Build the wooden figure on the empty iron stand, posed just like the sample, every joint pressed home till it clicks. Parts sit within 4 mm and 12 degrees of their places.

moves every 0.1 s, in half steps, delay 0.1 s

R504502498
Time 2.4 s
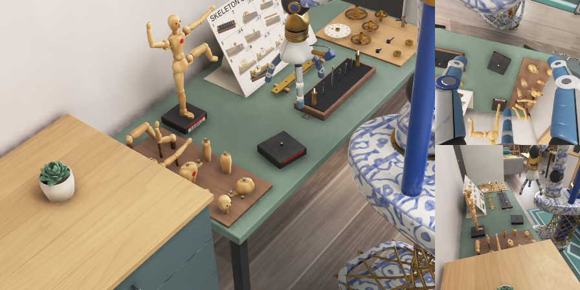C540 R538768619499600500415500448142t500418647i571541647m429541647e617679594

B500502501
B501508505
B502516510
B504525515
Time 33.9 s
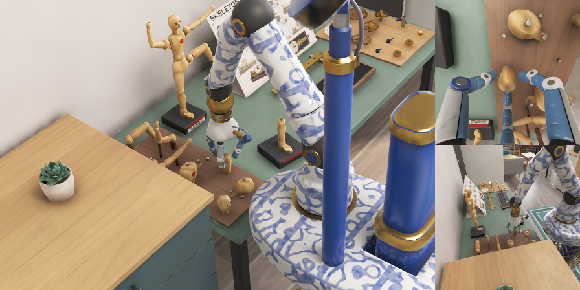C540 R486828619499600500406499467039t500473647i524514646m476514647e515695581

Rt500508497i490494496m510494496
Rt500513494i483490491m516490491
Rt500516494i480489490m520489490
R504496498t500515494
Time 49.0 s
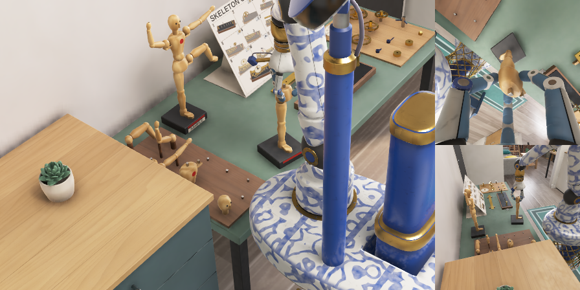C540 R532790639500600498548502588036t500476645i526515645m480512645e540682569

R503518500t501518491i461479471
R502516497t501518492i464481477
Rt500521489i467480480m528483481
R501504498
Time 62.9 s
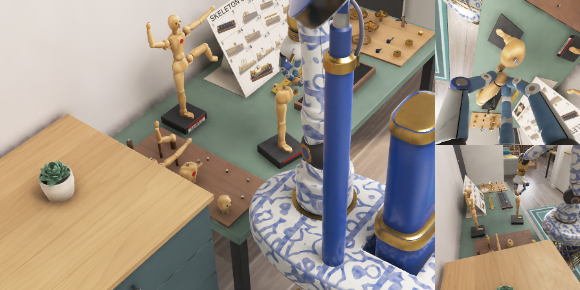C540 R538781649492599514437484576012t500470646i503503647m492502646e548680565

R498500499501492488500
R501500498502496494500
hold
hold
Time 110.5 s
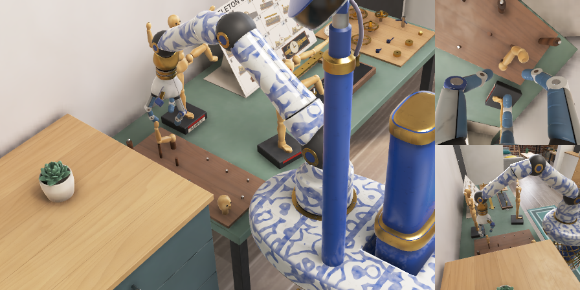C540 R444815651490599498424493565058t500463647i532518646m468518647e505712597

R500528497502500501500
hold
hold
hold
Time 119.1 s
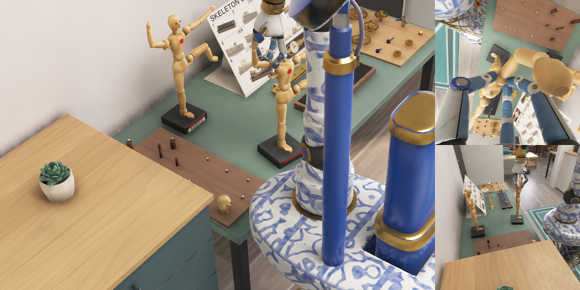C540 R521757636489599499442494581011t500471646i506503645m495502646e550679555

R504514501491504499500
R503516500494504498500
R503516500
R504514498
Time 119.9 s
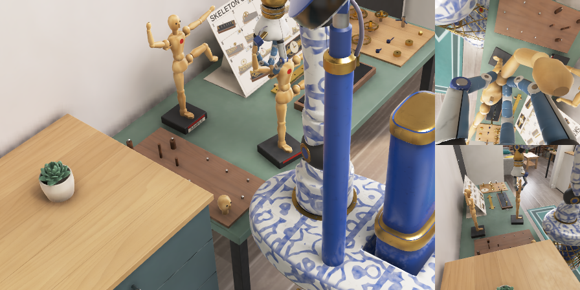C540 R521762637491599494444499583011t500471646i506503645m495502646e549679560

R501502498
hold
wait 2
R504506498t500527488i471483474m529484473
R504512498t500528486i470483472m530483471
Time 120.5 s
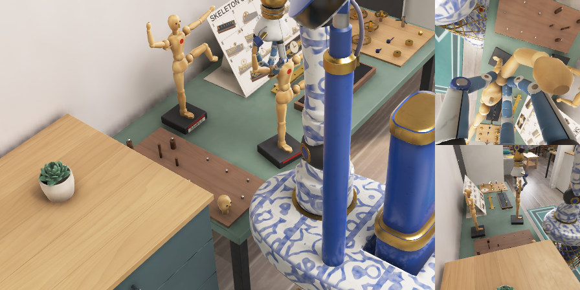C540 R521763637491599494444499583011t500471646i506503645m495502646e549679560

R504516498
R501518498
R501518498499498502500m530483471
R503520500t500527487
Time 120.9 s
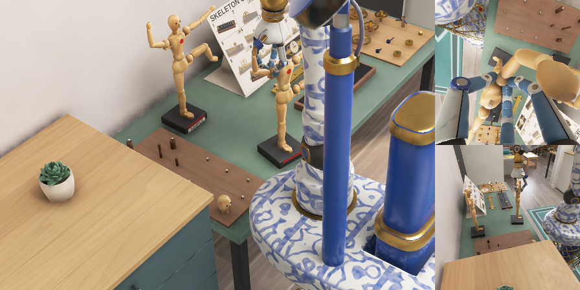C540 R521765636490599494444499583010t500472645i505504645m496503645e548679561

R504520498500500500500
R504516498
R504504501
R504492501
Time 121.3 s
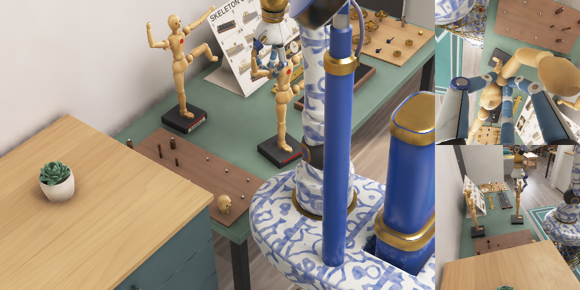C540 R521765636490599494444500583010t500472645i506504645m496503645e548679561

R504492498
hold
hold
hold
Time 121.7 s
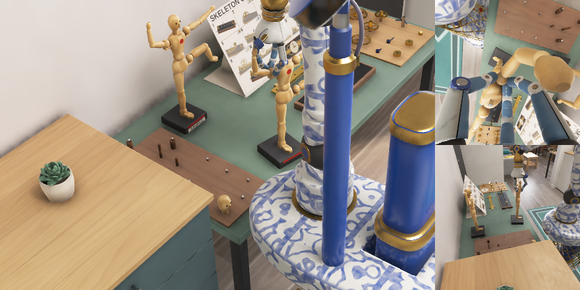C540 R521764637490599494444499583010t500472645i505504645m496502645e548679560

R503498500t500514495i483490488m517491488
R503500500t500499500i499500500m501500500
Ri501500500m499500500
Rt500499500i501501500m499501500
Rt500499499i501501499m499501499
Rt500498499i502501499m499501499
Rt500491500i511506500m489506500
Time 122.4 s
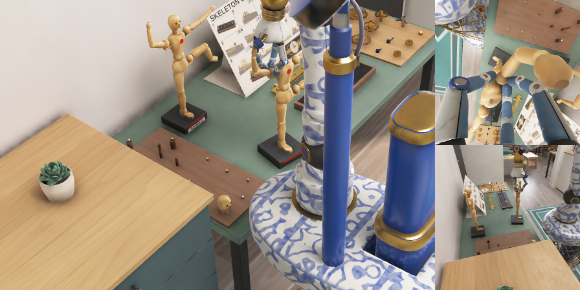C540 R521764637490599494444499583016t500470646i507505646m493504646e548679560

Rt500485501i521512501m479512501
Rt500488501i520511501m479513501
Rt500495501
R504502498t500501500
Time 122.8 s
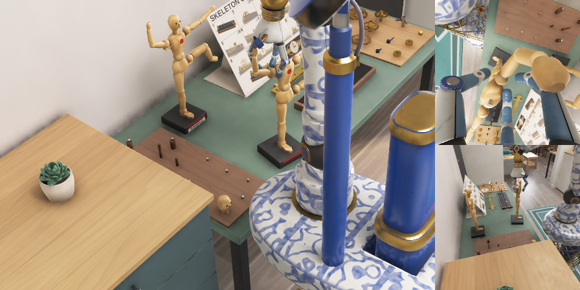C540 R521764637490599494444499583053t500456646i526515646m475514646e548679561

Rt500503500m497502500
Rt500504500
Rt500504500i501500500
Rt500505500
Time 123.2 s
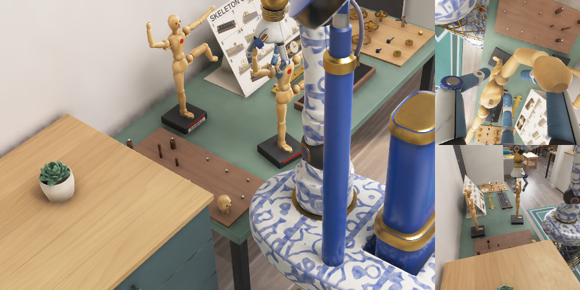C540 R521764637490599494444499583057t500459646i529517646m470517646e548679560

Rt500505500
R504492498
R504474498
R503444500
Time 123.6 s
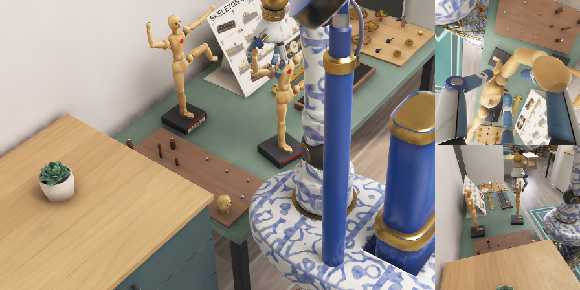C540 R521763637490599494444499583054t500464646i530517646m470518646e548679560

R503412500
R503388500
R502376497
R495380487500494500500
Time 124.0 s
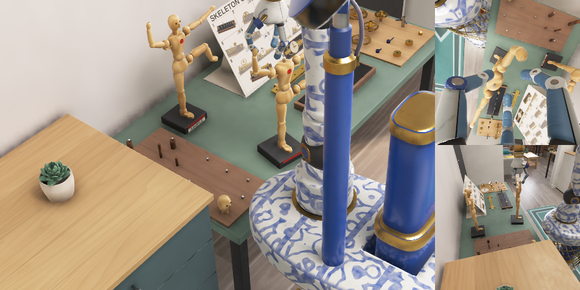C540 R521746637490599495444499583054t500465646i530517646m470518646e550679558

R483398466501482498500
R464442440503470500500
R449500417506458499500
R440542401506450499500
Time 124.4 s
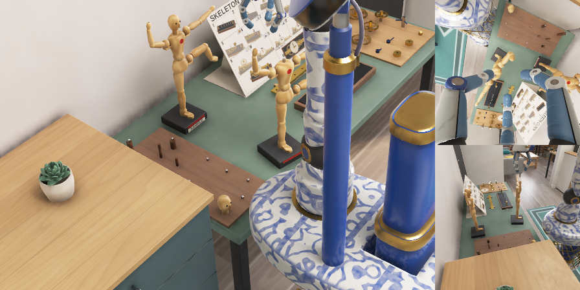C540 R516726628492600495432498573054t500465646i530517646m470518646e552678550

R440556398504448498500
R439558400504448498500
R439560400504448498500
R440560398504448498500
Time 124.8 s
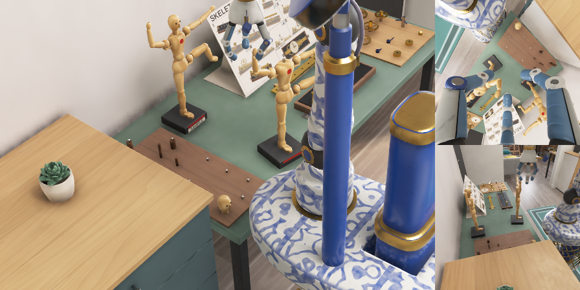C540 R502738608495600497410497543054t500465646i530517646m470518646e558679539

R439558400504448498500
R441562404504448498500
R444570406501452498500
R456586424501462498500
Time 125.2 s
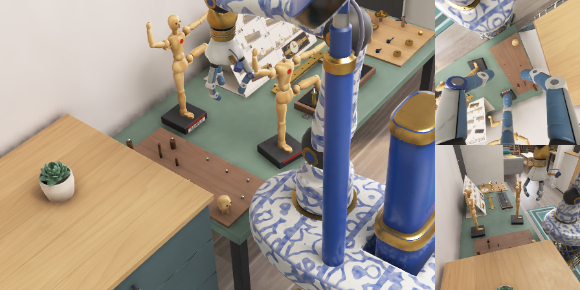C540 R490751588499600500400499507054t500465646i530517646m470518646e560680537

R470606452500474500500
R486622475499486502500
R498628489
R502632497
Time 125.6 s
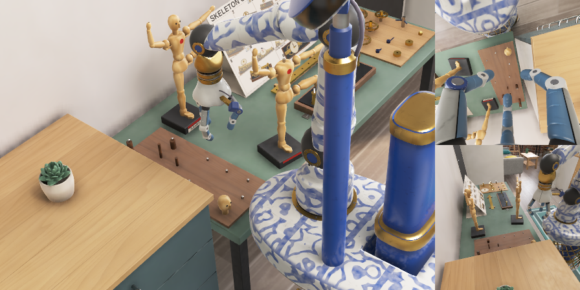C540 R484773579500600500401500490054t500465646i530517646m470518646e554679543

R503632500
R503630500
R504630498
R503622500
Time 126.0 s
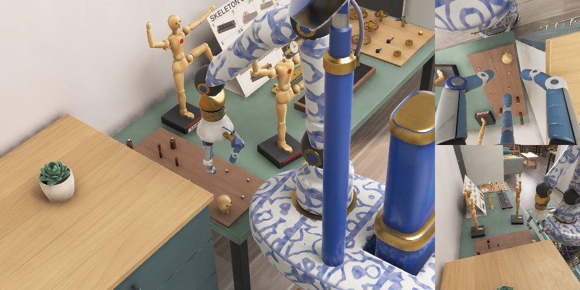C540 R484797579500600500401500490054t500465646i530517646m470518646e543679552

R503610500
R503584500
R503552500
R503526500
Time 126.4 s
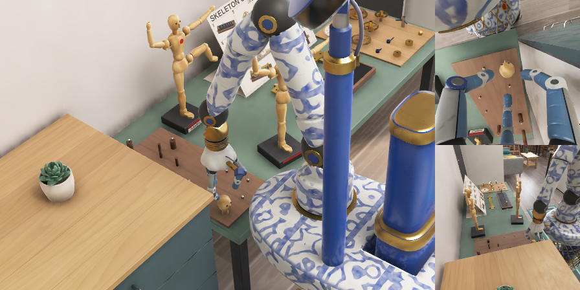C540 R484820578500600499401500490054t500465646i530517646m470518646e525685565

R503512500
hold
hold
hold
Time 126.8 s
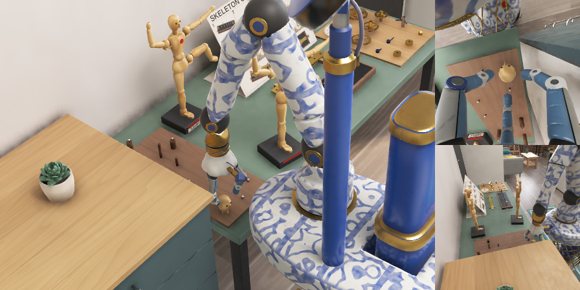C540 R484823579500600500400499491054t500465646i530517646m470518646e522686567

hold
hold
R502500497
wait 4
R501508498t500502500i498499500m502499500
R502516497500502500500i496498499m503498499
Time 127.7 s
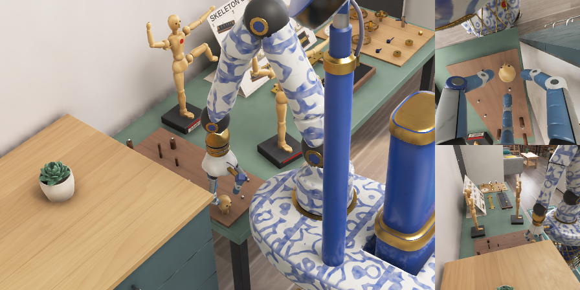C540 R484823579499600500400499491054t500465646i530517646m470518646e522686566

R502528497t500508498i490494497m510494497
R505534496t500501500i498499500m502499500
R504532498t500507498i492496498m508495498
R502522497502500501500t500497501i504503502m496502502
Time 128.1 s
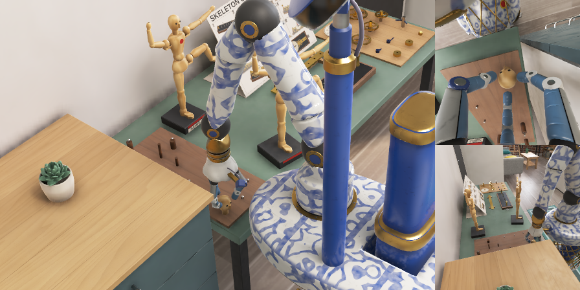C540 R484829578500600500400500491042t500470646i524514645m476514645e517689568

R501512498
hold
hold
hold
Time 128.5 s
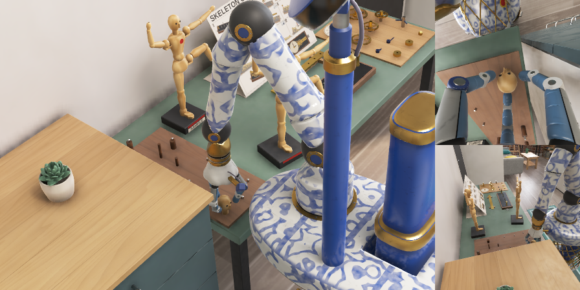C540 R484831578499600500400499491048t500468646i527516647m473516647e514690569

Rt500502500i497498500m503498500
Rt500508500i492495500m508496500
Rt500506501i496497500m504498500
Rt500505499i493496498m507496498
Rt500511496i486492494m514492494
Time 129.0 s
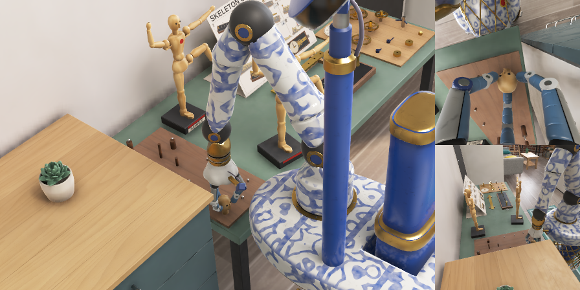C540 R484831578499600500400499492036t500474647i522513647m478513647e514690569

Rt500512495i484491493m516491493
R502500497i486492494m514492494
R502490497t500511496
R501476498i486492494
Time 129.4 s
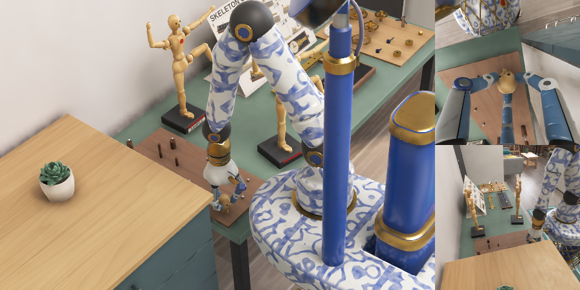C540 R484830578499600500400499492031t500475646i520512646m480511646e515690568

R503454500i486491493m514492493
R501432498t500512495i485491493
R501404498t500513495i484490492m516491492
R501384498t500515494i482489491m517490491
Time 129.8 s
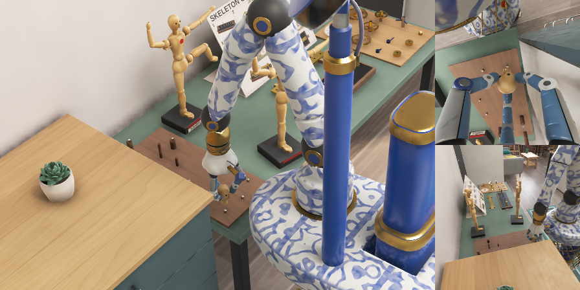C540 R484816578499600501400499492031t500475646i520511646m480511646e529683562

R501374498i481489490m519489491
R501372498
R503370502
R510372507498502499500m518489490
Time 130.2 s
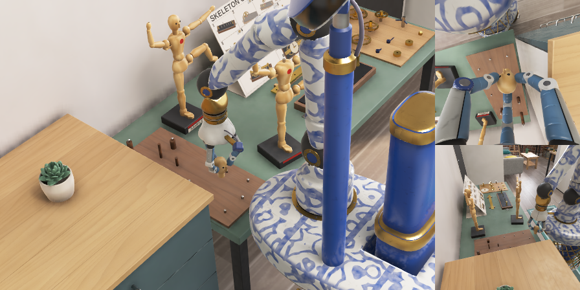C540 R484792578499600501400499492031t500475646i520511646m481511646e545679551

R523380523498504499500
R535388544500504497500
R548400561500506497500
R557408572501508498500
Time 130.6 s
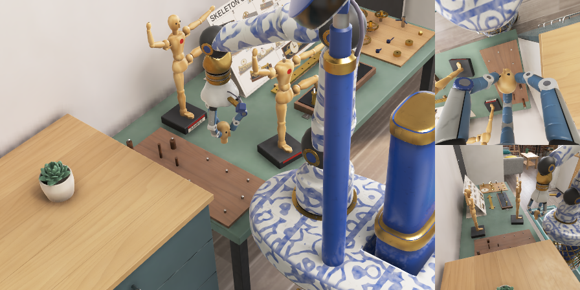C540 R491765587499600500400499495031t500475646i520511646m481511646e559679538

R560412574500510500500
R562412576501508498500
R560412577501508498500
R560412577501508498500
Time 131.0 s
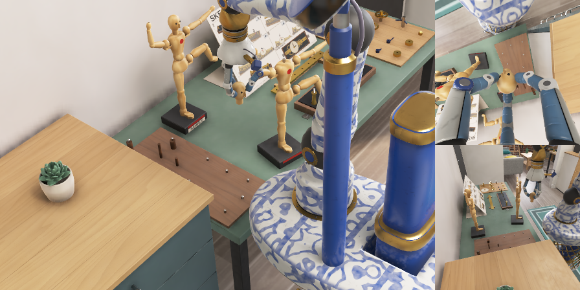C540 R502747602498600500400498500031t500475646i520511646m481511646e561680537

R563414577500510497500
R563414577500510497500
R562414578501510498500
R560414577501508498500
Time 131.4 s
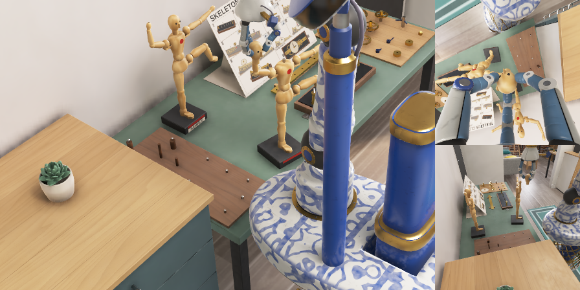C540 R515728618498600500400498507031t500475646i520511646m481511646e556679543

R560416577501508498500
R560420577501508498500
R562440578501510498500i482488490m518488490
R561474573501508498500
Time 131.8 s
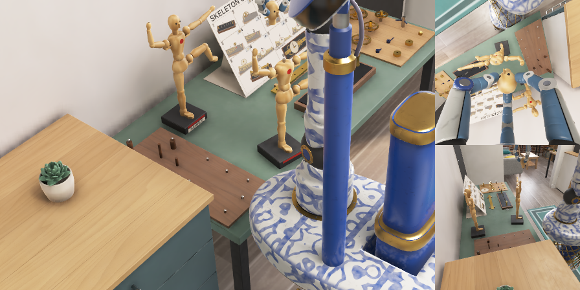C540 R525712632498600500401498512031t500475646i520511646m481511646e551679553

R541540549501506498500
R521598519
R506624502
R504622498
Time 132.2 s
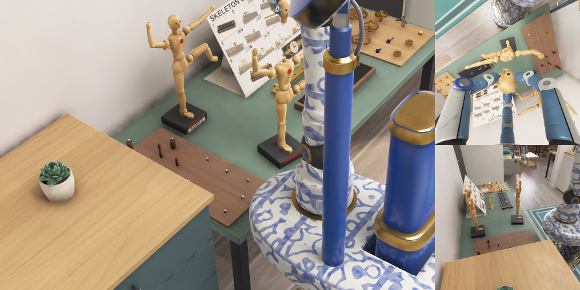C540 R532723641499600500401499515031t500475646i520511646m481511646e549679560

R503598500
R502568497
R502540497
R504522498
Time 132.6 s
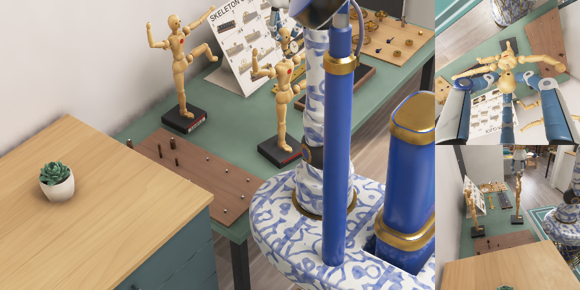C540 R532741641499600500401499515031t500475646i520511646m481511646e550679557

R504510498
hold
hold
hold
hold
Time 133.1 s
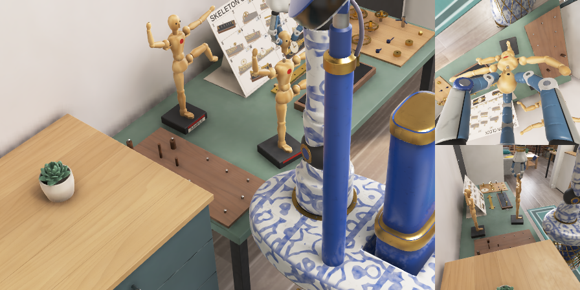C540 R532743641499600501401499515031t500475646i520511646m481511646e551679557

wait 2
R501506498502502501500
R500514497504506501500
R500520497
R501524496503504500500
R501524498
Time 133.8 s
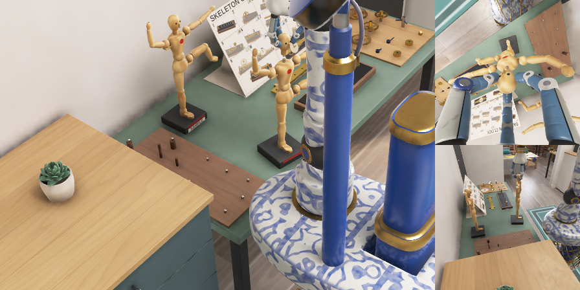C540 R531746641499600503402498518031t500475646i520511646m481511646e551679555

R501518498
R504514498
R504512498
hold
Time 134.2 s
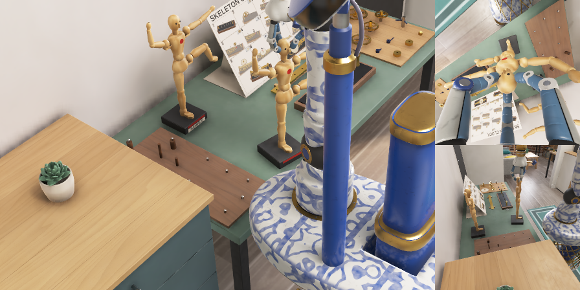C540 R531749641499600503402499519031t500475646i520511646m481511646e551679555

hold
hold
R501510498t500523489i473483483m526483483
R501518498t500527486i469481478m530480478
R504524498
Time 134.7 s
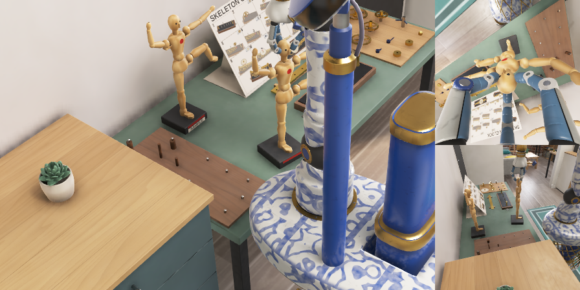C540 R531750641499600503402498519030t500475646i520511646m481511646e551679556

R504524498t500528485i469481478
R503518500
R501514498
R501506498t500527486i468482478m532482478
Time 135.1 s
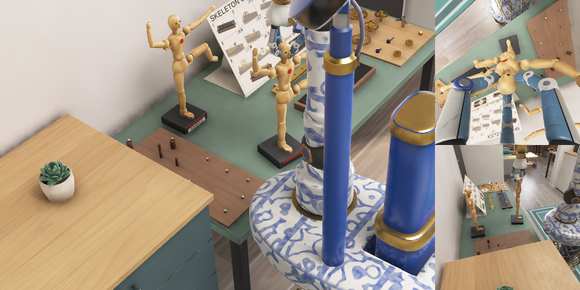C540 R531752641499600504402498519030t500476645i519511645m481510645e551679556

R501498498
R503496500
hold
hold
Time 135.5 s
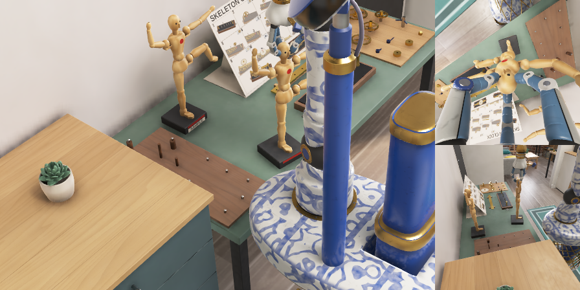C540 R531752641499600503402499519030t500476646i519511645m481511645e551679556

hold
Rt500514494i482490491m518490491
Rt500500499i499500500m501500500
Rt500499500i501500500m499500500
Rt500499500i501501500m499501500
Rt500499500i501501499m499501499
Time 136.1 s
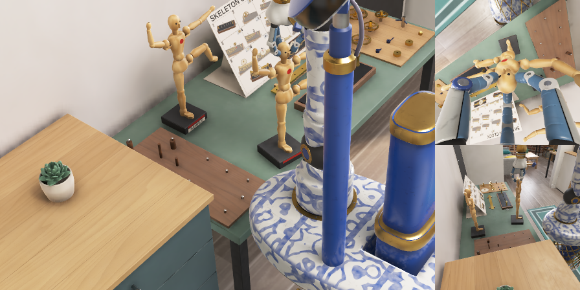C540 R531751641499600503402498519035t500473646i522513646m479512646e551679556

Rt500498499i501501499m499501499
Rt500497499i502501499m498501499
Rt500498500
Rt500500501i502501501m497501501
Rt500500501i502501501m497501501
Rt500499501i502501501m497501501
hold
Ri502501500m499501500
hold
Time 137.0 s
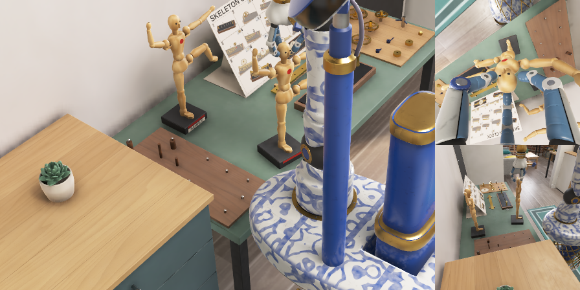C540 R531751641499600503402499519044t500470647i526515646m474515646e551679556

hold
R502488497
R502468497
R504442498
R506424495
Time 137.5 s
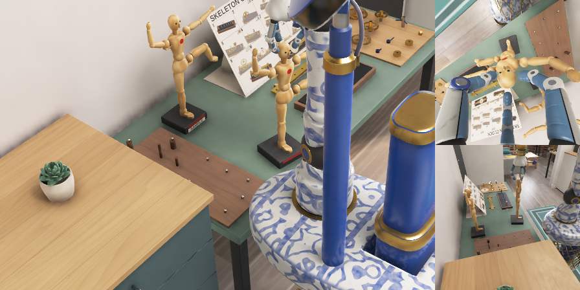C540 R531745640499600503402498519045t500470647i526516646m474515646e551679555

R520428475
R536442449
R550460430
R557474423
